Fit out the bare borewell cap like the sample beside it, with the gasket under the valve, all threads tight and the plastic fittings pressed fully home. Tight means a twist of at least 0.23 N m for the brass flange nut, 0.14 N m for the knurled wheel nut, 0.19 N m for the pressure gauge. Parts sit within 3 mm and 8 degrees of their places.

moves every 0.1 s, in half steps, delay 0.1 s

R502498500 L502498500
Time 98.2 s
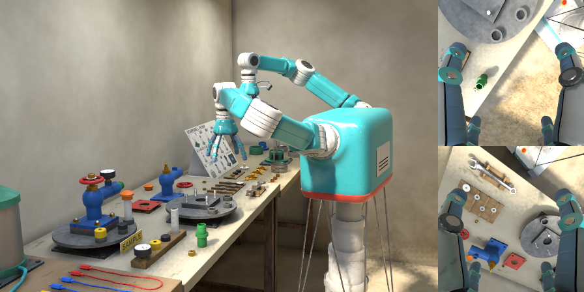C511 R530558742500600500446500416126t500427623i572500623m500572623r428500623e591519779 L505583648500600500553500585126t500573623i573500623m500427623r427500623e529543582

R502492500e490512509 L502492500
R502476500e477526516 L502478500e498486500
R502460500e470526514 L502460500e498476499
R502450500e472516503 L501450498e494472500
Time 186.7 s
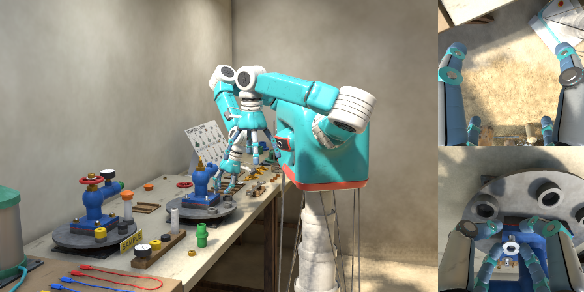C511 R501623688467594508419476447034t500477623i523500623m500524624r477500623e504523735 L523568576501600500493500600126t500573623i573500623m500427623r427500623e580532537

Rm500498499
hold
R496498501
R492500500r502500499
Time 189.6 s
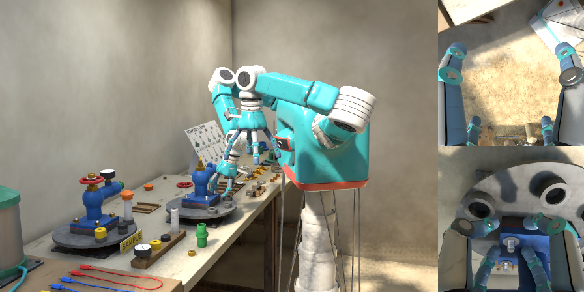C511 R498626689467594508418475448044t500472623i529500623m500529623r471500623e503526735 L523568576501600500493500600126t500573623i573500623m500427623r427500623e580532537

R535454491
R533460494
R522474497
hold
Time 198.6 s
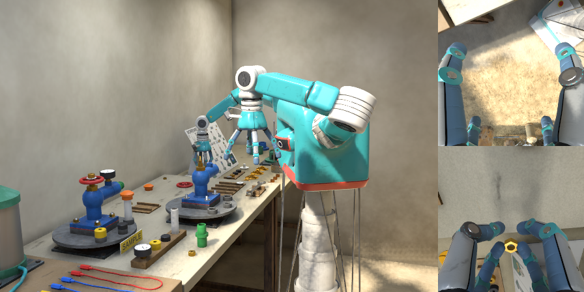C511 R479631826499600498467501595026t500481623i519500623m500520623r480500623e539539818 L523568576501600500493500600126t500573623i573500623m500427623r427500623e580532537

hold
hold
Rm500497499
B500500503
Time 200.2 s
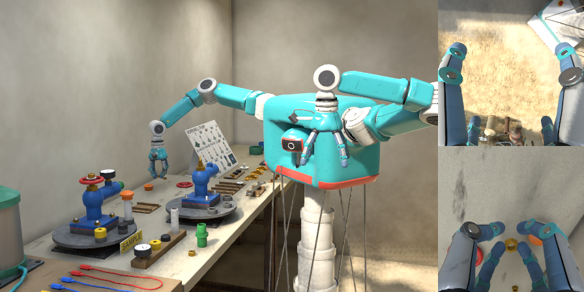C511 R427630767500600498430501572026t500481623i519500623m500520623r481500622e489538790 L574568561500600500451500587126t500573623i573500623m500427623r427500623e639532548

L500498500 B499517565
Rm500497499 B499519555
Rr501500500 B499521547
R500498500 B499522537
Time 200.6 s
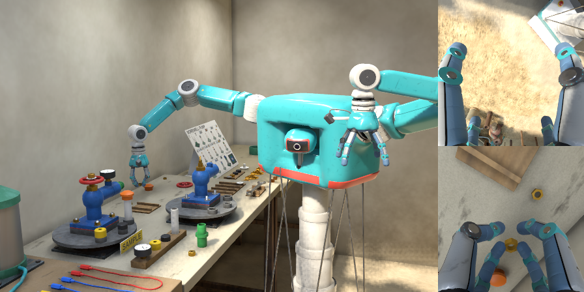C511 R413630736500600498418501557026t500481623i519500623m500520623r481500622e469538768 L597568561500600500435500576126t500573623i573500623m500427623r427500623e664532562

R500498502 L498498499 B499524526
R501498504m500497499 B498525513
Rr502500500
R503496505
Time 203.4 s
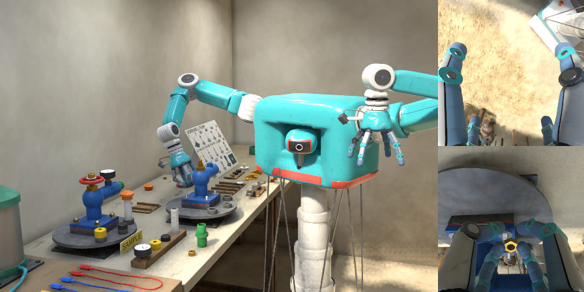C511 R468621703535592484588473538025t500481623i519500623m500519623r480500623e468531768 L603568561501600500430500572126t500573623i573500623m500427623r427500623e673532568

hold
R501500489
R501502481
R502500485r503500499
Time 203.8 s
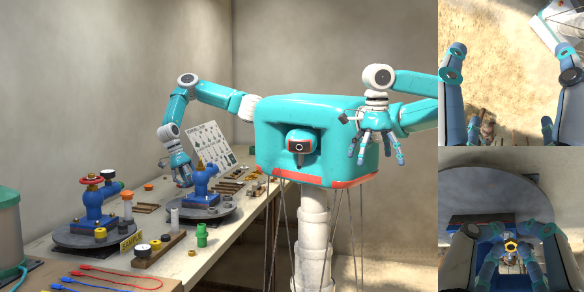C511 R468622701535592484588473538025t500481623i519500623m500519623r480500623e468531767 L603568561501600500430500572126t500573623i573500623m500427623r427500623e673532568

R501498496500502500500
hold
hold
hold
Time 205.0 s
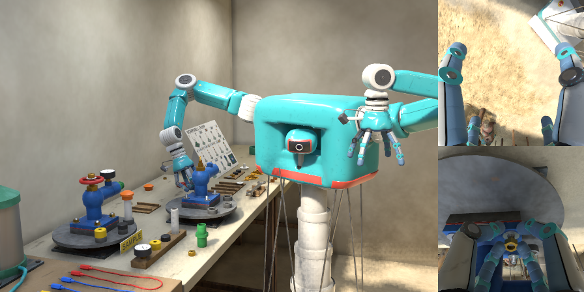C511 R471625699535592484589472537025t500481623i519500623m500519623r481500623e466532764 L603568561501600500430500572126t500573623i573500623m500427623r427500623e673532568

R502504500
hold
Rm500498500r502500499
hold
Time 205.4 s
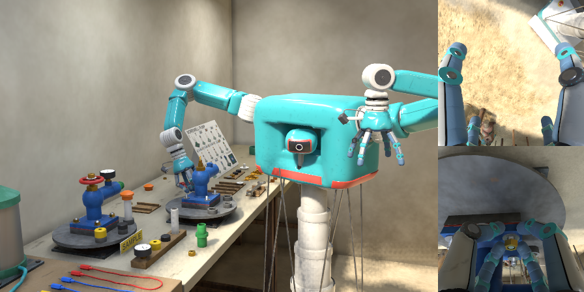C511 R471625699535592484589472537025t500481623i519500623m500519623r481500622e465532763 L603568561501600500430500572126t500573623i573500623m500427623r427500623e673532568

Rt500496500i505500500m500503500r498500500
Rt500495500i506500500m500505499r495500500
Rm500505499r495500500
Rm500505499r495500500
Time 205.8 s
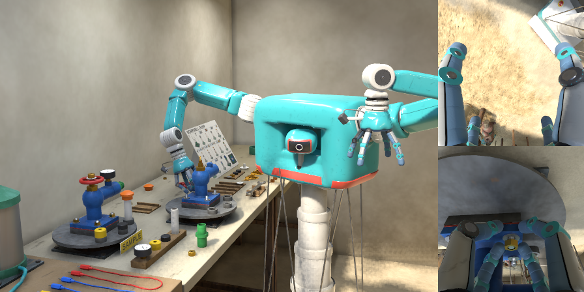C511 R471626699535592484589472537032t500477623i523500623m500522623r479500622e465532763 L603568561501600500430500572126t500573623i573500623m500427623r427500623e673532568

Rt500499500m500502500r497500501
R500498502r499500501
hold
hold
R484480508t500505500i495500500m500496501r505500500
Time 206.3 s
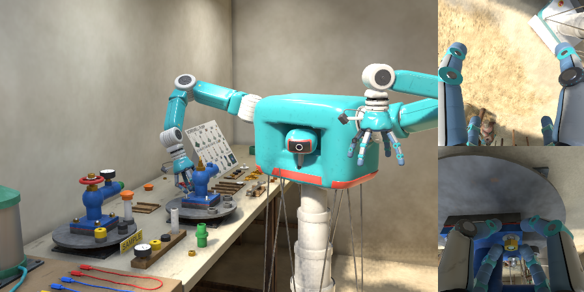C511 R471626699535592484589472537036t500475623i525500623m500525623r475500623e465532763 L603568561501600500430500572126t500573623i573500623m500427623r427500623e673532568

R463464518r505500500
R436470531499496504500m500496500
R411486541500492510500t500503499i497500499m500496499r504500499
R398506546502488518500t500508497i490500496m500489496r511500496
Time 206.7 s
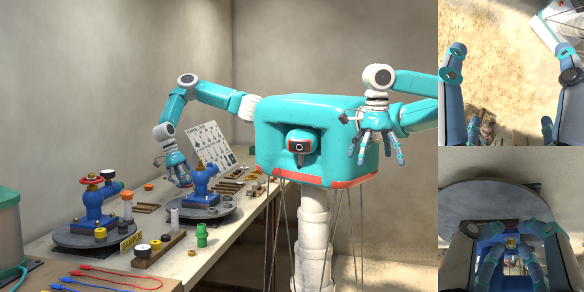C511 R461621703533593484589475539028t500480623i520500623m500522623r479500623e467532767 L604568561500600500430500572126t500573623i573500623m500427623r427500623e673532568

R395520549506484523500t500501500i499500500m500498500r501500500
R395528549506480525500t500498501
R397530549507478527500e486508479
R397532549507478527500e483510475
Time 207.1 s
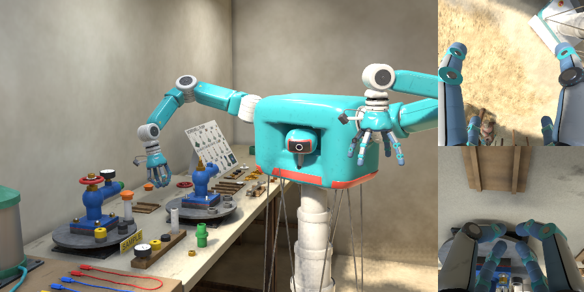C511 R438626714520598491586487549023t500482623i518500622m500518623r482500623e466534766 L603568561501600500430500572126t500573623i573500623m500427623r427500623e673532568

R396534547509480527500e481518472
R402538545508484523500r499500500e480524470
R410538543507486519500
R432536532505490513500
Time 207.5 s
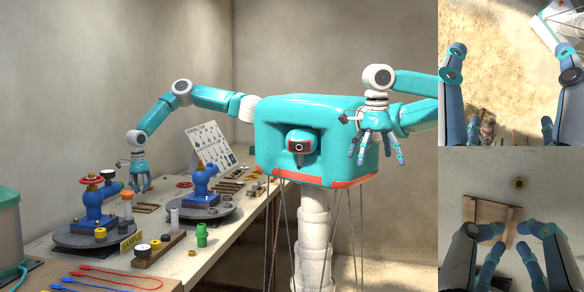C511 R415634724503600498580499561025t500480623i519500623m500519623r481500623e462537760 L603568561501600500430500572126t500573623i573500623m500427623r427500623e673532568

R456532521
R478518512
hold
hold
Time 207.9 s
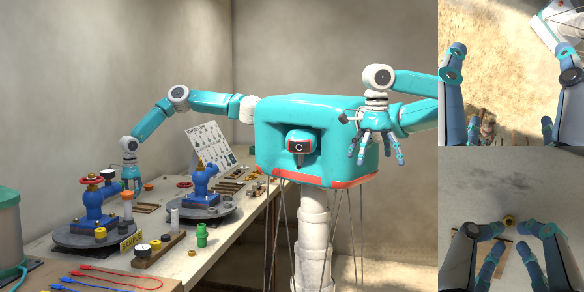C511 R407640728499600500578501563025t500480623i519500623m500519623r481500623e459543755 L603568561501600500430500572126t500573623i573500623m500427623r427500623e673532568

hold
R489506499500492500500
R479516499500486500500
R475520498500486500500
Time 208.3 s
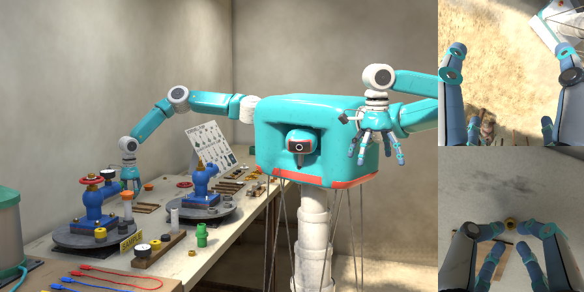C511 R405641728499600500575501566025t500480623i519500623m500519623r481500623e459544754 L604568561500600500430500572126t500573623i573500623m500427623r427500623e673532568

R477516500499488502500
R487508499499492502500
hold
R500498500500500500500
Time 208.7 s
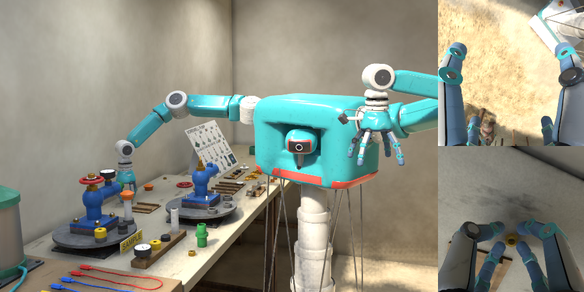C511 R401644727498600500570501571025t500480623i519500623m500519623r481500623e457549751 L603568561501600500430500572126t500573623i573500623m500427623r427500623e673532568

hold
hold
R500500502
R501504504
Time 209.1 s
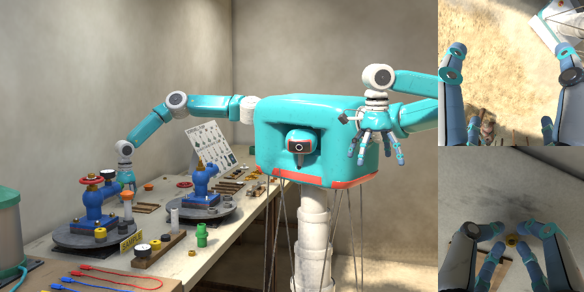C511 R401644728498600500570501571025t500480623i519500623m500519623r481500623e457549751 L603568561501600500430500572126t500573623i573500623m500427623r427500623e673532568

R501506504
R500506502
R502506500
R502506500
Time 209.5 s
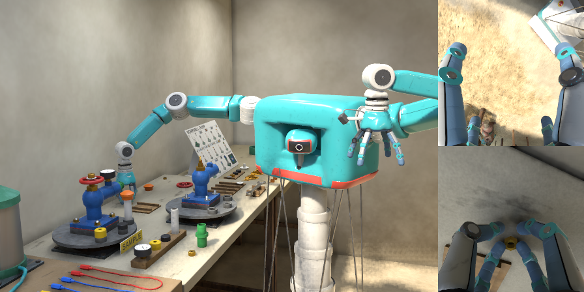C511 R401646728498600500570501571025t500480623i519500623m500519623r481500623e457550750 L603568561501600500430500572126t500573623i573500623m500427623r427500623e673532568

hold
R500502502
hold
Rr501500500
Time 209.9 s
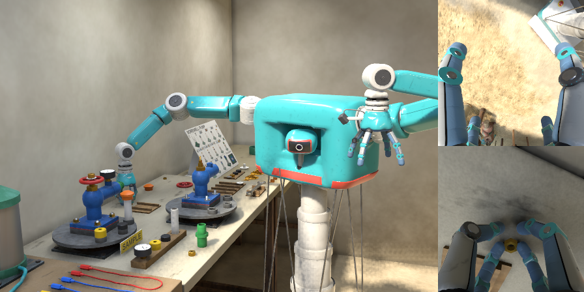C511 R401647728498600500570501571026t500480623i519500623m500520623r480500623e457551750 L604568561501600500430500572126t500573623i573500623m500427623r427500623e673532568

R500496502
R500492502
R500484502r502500500
R500480500
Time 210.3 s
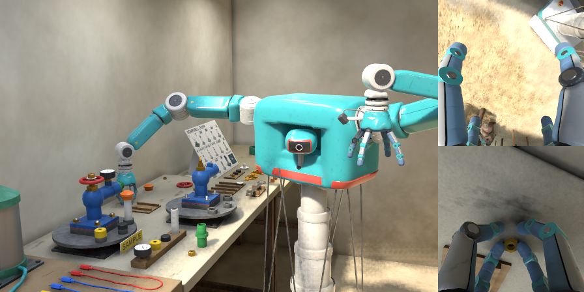C511 R401646728498600500570501571026t500480623i519500623m500520623r480500624e457551750 L603568561501600500430500572126t500573623i573500623m500427623r427500623e673532568

R500478500
R500482500r502500499
R500488502
hold
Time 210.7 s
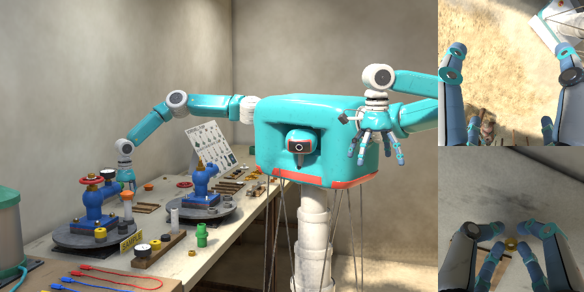C511 R401642728498600500570501571026t500480623i519500623m500520623r480500624e457548751 L603568561501600500430500572126t500573623i573500623m500427623r427500623e673532568

hold
hold
R518480481500498500500m500498499
R540462461501496498500r502500499
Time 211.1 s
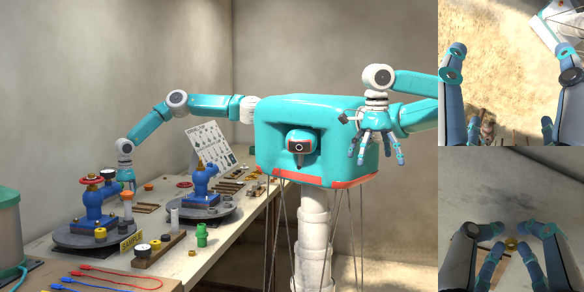C511 R403641727498600500570501572027t500480623i519500623m500520623r480500623e458547752 L603568561501600500430500572126t500573623i573500623m500427623r427500623e673532568

R562450441501494496500
R578450425502490493500e508452500
R586452416502488491500e506456490
R590454414502486491500e502466485
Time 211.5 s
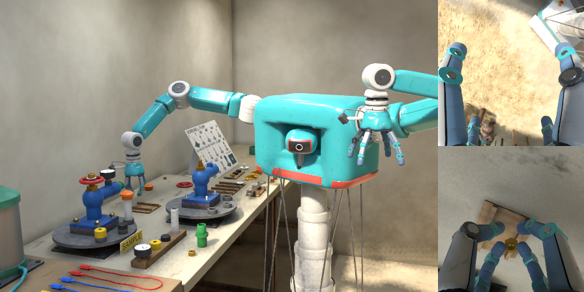C511 R416632714502600501566498575026t500480623i519500623m500520623r481500623e459539753 L603568561501600500430500572126t500573623i573500623m500427623r427500623e673532568

R590454414502484491500e501470479
R588454414501484489500m500498500
R590456414501484489500
R592458413500486490500m500497499
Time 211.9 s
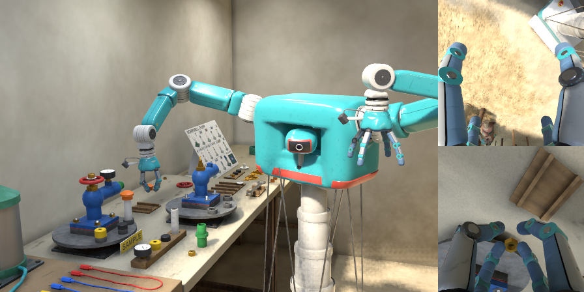C511 R435623695508600503556493582027t500480623i519500623m500520623r481500623e460532749 L603568561501600500430500572126t500573623i573500623m500427623r427500623e673532568

R595468418500488492500m500497499
R595482429500490494500e497480447
R580500451
R560516475
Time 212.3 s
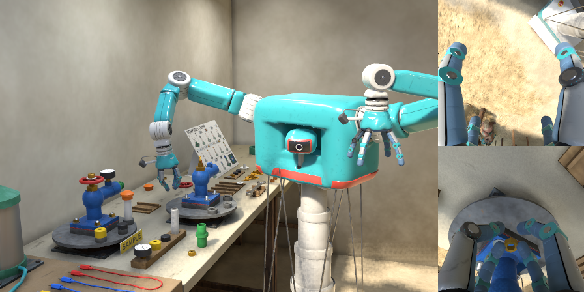C511 R455618678513599504549490587026t500480623i519500623m500520623r481500623e459528739 L603568561501600500430500572126t500573623i573500623m500427623r427500623e673532568

R531516492
R510504500500500498500
Rm500497499
hold
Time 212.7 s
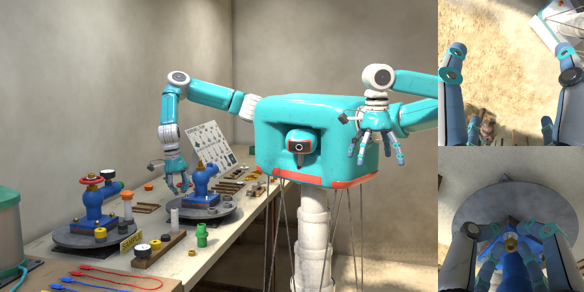C511 R461620676514599504549490587026t500480623i519500623m500520623r481500623e458528735 L603568561501600500430500572126t500573623i573500623m500427623r427500623e673532568

R499498502
R500498502
R507502502
R514504505
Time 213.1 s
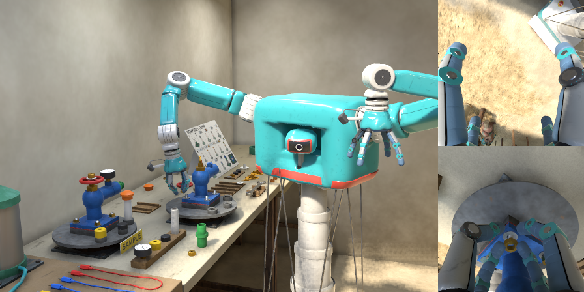C511 R461620676514599504549490587026t500480623i519500623m500519623r480500623e458528735 L603568561501600500430500572126t500573623i573500623m500427623r427500623e673532568

R512506505
R509508504
R507508502
R504508501
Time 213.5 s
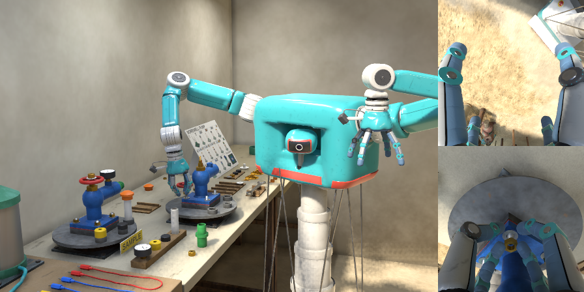C511 R463622677514599504549490587026t500480623i519500623m500519623r480500623e458529735 L603568561501600500430500572126t500573623i573500623m500427623r427500623e673532568

R502508501r502500500
R500506502m500497498
R500502502
hold
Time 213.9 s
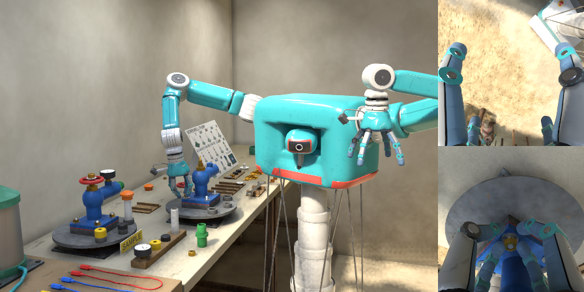C511 R464624677514599504548490587025t500480623i519500623m500519623r480500624e458530734 L603568561501600500430500572126t500573623i573500623m500427623r427500623e673532568

Rm500498499
hold
Rt500496500i505500500m500503500r498500499
Rt500495500i506500501m500505500r496500499
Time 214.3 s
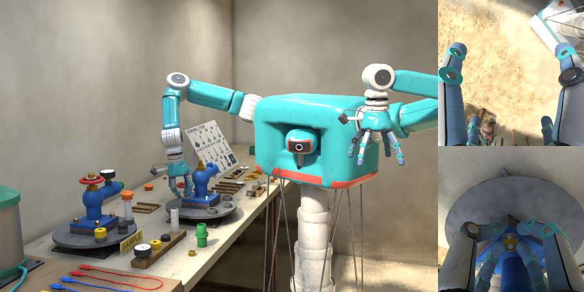C511 R464624677514599504549490587025t500480623i519500623m500519622r480500624e458530734 L603568561501600500430500572126t500573623i573500623m500427623r427500623e673532568

Ri505500500m500506500
Rr496500499
R502498500m500502501r498500500
hold
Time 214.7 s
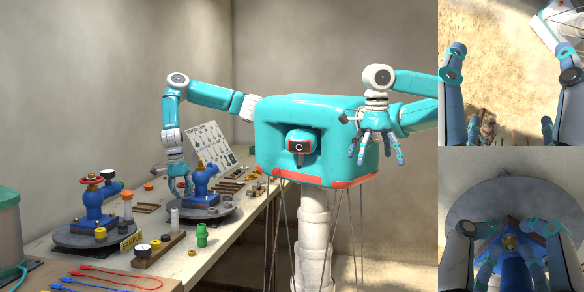C511 R464624677514599504549490587036t500476623i524500623m500524622r476500623e458530734 L603568561501600500430500572126t500573623i573500623m500427623r427500623e673532568

hold
hold
R484478502t500505500i496500500m500495500r504500500
R467460508500502500500
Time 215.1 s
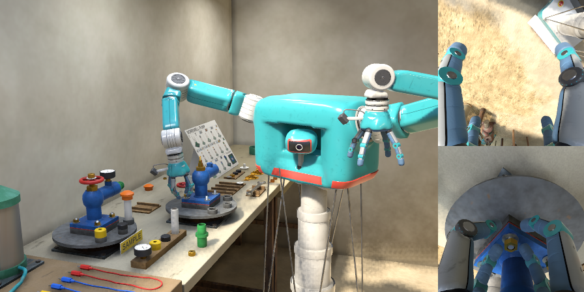C511 R463624677514599504548490587036t500476623i524500623m500525623r475500623e458530734 L603568561501600500430500572126t500573623i573500623m500427623r427500623e673532568

R459462541500508502500i496500500r504500500
R460478578500516502500t500502499i497500499m500497499
R465492608503528503500t500507497i490500496m500490496r510500496
R473504622505536503500t500501500i499500500m500499500r502500500
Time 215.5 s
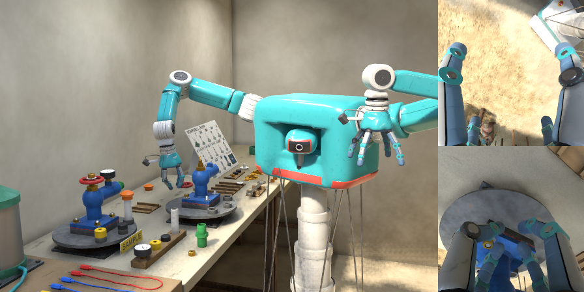C511 R455618688513599503556490582026t500481623i520500623m500520623r479500623e460528745 L603568561501600500430500572126t500573623i573500623m500427623r427500623e673532568

R478510625505542505500t500499501m500501501r500500501
R478514627505548505500
R478514627505552505500
R480516627505554505500
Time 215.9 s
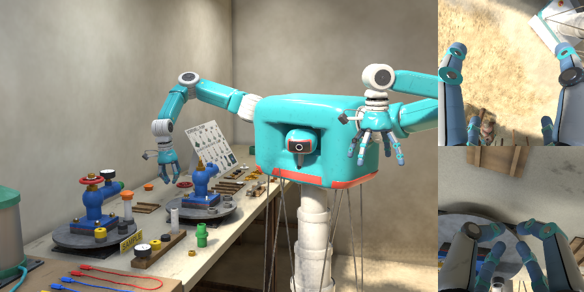C511 R449621715511599503580490559024t500481623i519500623m500519623r481500623e468530768 L603568561501600500430500572126t500573623i573500623m500427623r427500623e673532568

R480516625506558507500
R480514627506560507500
R478514627505562505500
R478514627505562505500
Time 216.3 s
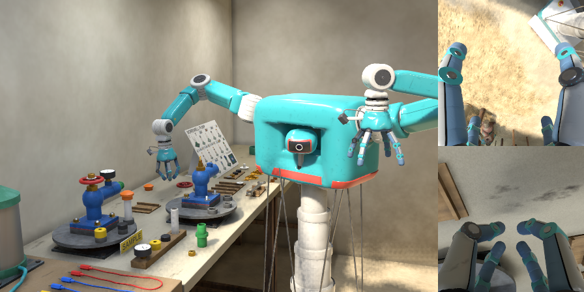C511 R445624743508600502598492519025t500481623i519500623m500519623r481500623e481533785 L603568561501600500430500572126t500573623i573500623m500427623r427500623e673532568

R480514625506562507500
R480514625504562507500
R480514625503560505500e521490511
R480516625501558506500e506488500
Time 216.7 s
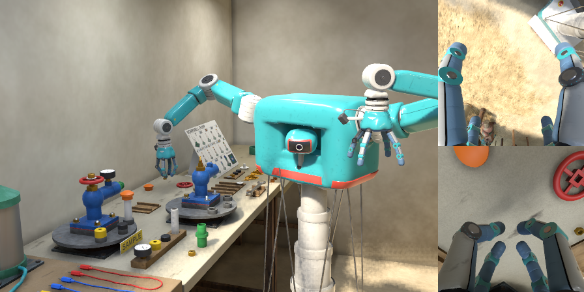C511 R440628770505600502596496472025t500481623i519500623m500519623r481500623e491534793 L603568561501600500430500572126t500573623i573500623m500427623r427500623e673532568

R478516625501556506500e494490493
R478514625501554504500e480494484
R480516625501550504500e463502476
R479518623501546504500e451516471
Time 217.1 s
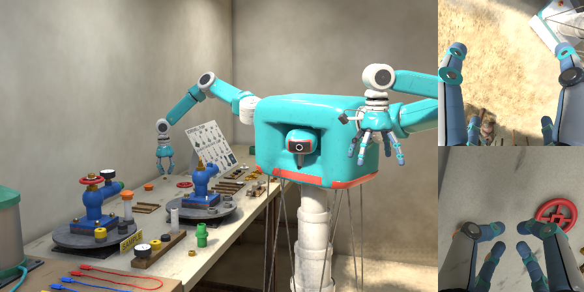C511 R436632797502600501576499435025t500481623i519500623m500519623r481500623e490532792 L604568561500600500430500572126t500573623i573500623m500427623r427500623e673532568

R480518616501540504500
R482520608501532504500e443556469
R485524586500522502500e457570478
R489528563500512502500
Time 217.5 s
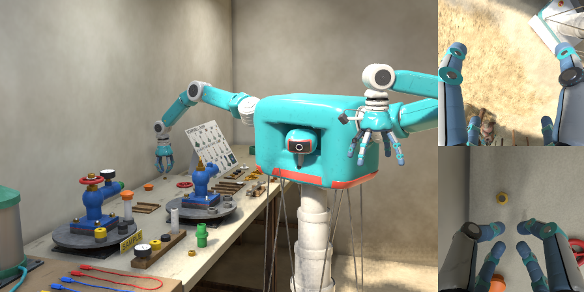C511 R431636821501600502557501418025t500481623i519500623m500519623r481500623e479538785 L603568561501600500430500572126t500573623i573500623m500427623r427500623e673532568

R497518536500506502500
R499506513
hold
hold
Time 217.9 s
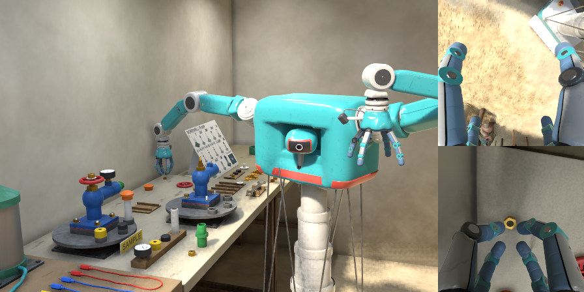C511 R430640827500600502553501415025t500481623i519500623m500519623r481500623e475549784 L603568561500600500430500572126t500573623i573500623m500427623r427500623e673532568

R503506512500490500500
R503514522500482500500
R502518524500478500500
R500516523500480500500
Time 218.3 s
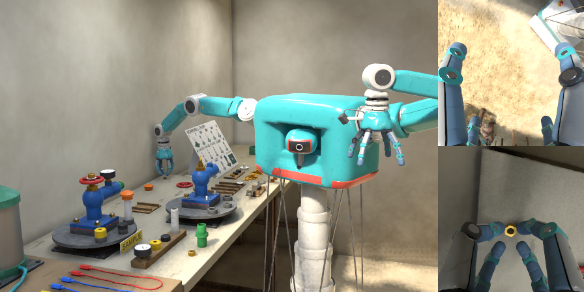C511 R430642830500600502560501420025t500481623i519500623m500519623r481500623e475553784 L603568561501600500430500572126t500573623i573500623m500427623r427500623e673532568

R501508512500488500500
R501502504
hold
hold
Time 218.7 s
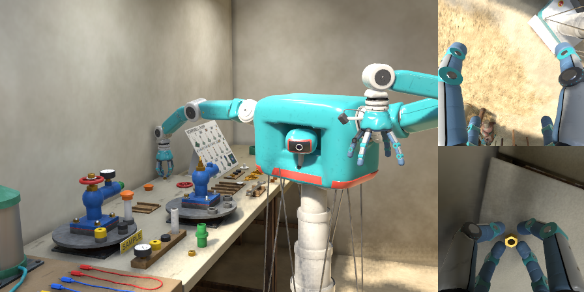C511 R430644832500600502566501425025t500481623i519500623m500519623r481500623e475559784 L603568561501600500430500572126t500573623i573500623m500427623r427500623e673532568

R500500502
R500504502
R502506500
R500506500
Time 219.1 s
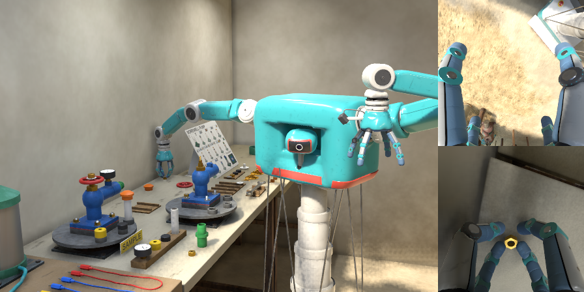C511 R430645832500600502566501425025t500481623i519500623m500519623r481500623e475560784 L603568561501600500430500572126t500573623i573500623m500427623r427500623e673532568

R500506500
R502506500
R502506500
hold
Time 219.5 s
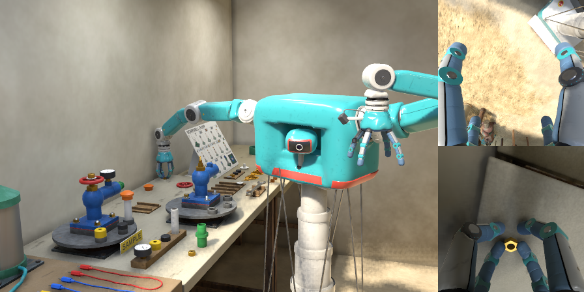C511 R430646832500600502566501425026t500481623i519500623m500520623r480500623e475561784 L603568561501600500430500572126t500573623i573500623m500427623r427500623e673532568

hold
hold
R500496500
R500492500
R500484500m500499499r501500499
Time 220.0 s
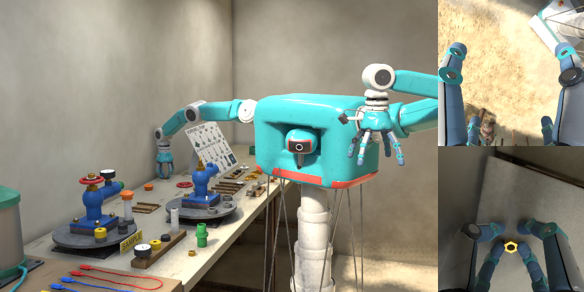C511 R430646832500600502566501425026t500481623i519500623m500520624r480500624e475561784 L603568561501600500430500572126t500573623i573500623m500427623r427500623e673532568

R500480502r502500499
R500478502
R500482500
R500488500
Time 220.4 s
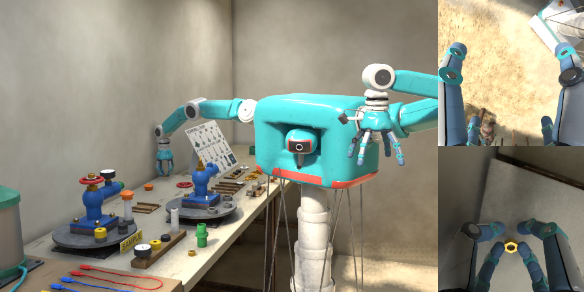C511 R430642832500600502566501425026t500481623i519500623m500520623r480500623e475558784 L603568561501600500430500572126t500573623i573500623m500427623r427500623e673532568

hold
hold
hold
R507480480500494500500m500498500
R515462455502488500500r502500500
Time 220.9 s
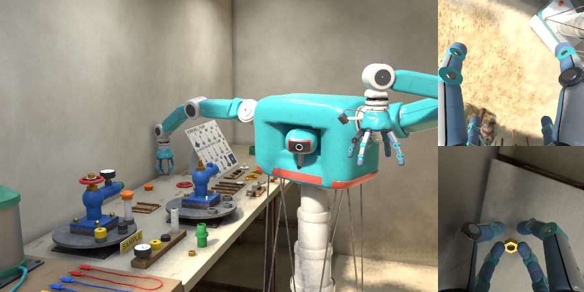C511 R430642832500600502566501425026t500481623i519500623m500520623r480500623e475556784 L603568561501600500430500572126t500573623i573500623m500427623r427500623e673532568

R526452432502482500500
R532456416500474500500
R535456401500464500500r503500499
R538452389500456500500
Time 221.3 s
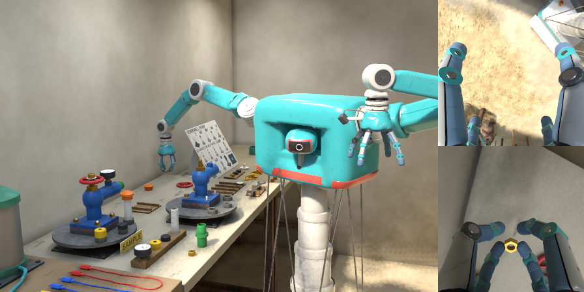C511 R435633819500600503575502434026t500481623i519500623m500520623r480500624e483535787 L603568561501600500430500572126t500573623i573500623m500427623r427500623e673532568

R541448385501448498500m500498499
R543450382501444498500
R543452384501442498500
R543452384501440498500
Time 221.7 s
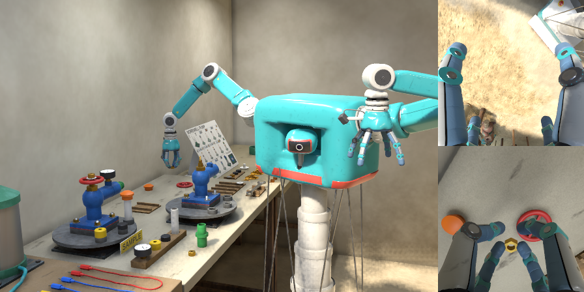C511 R443623795499600504594503466026t500481623i519500623m500520623r481500623e496520790 L604568561501600500430500572126t500573623i573500623m500427623r427500623e673532568

R543452384501436498500
R543452384503434495500
R543452384503432495500
R541452385501430498500
